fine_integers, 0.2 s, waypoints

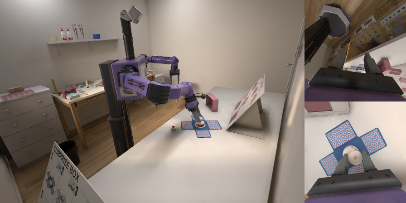R 485 -193 67, 36 -12 -93, -33 -94 0, 41. L 360 344 160, 0 -43 -90, 100 0 0, 56. Camera 321 -1076 552, -13 92 -37, 99 10 -9
48516,-19269,6696,29798,-5140,5823,4088,35978,34437,16011,19777,19807,-4460,5596

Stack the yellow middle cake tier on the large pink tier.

49978,-17507,5384,29818,-5127,5884,3648,35987,34462,15989,19775,19804,-4473,5596
